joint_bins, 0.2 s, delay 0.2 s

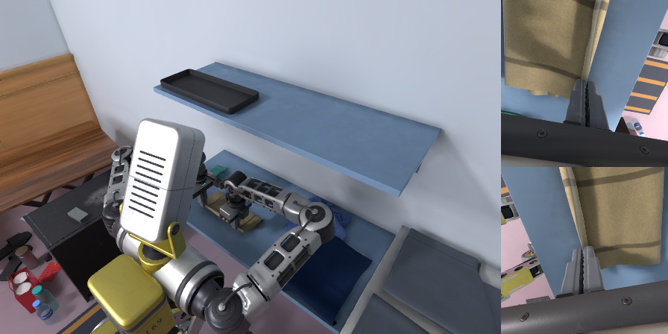R joints 107 13 -97 107 -75 78 3, 340 34 43, 0 8 -100, 100 -1 -1, 2. L joints 89 59 -77 127 98 -98 -22, 342 203 44, 0 -4 -100, -100 2 0, 2. Torso joints 187. Base. Camera -152 -477 873, 59 51 -63, 64 -76 -3

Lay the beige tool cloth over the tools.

126 127 126 132 124 125 133 8 124 131 126 133 124 131 130 9 128 128 128 128
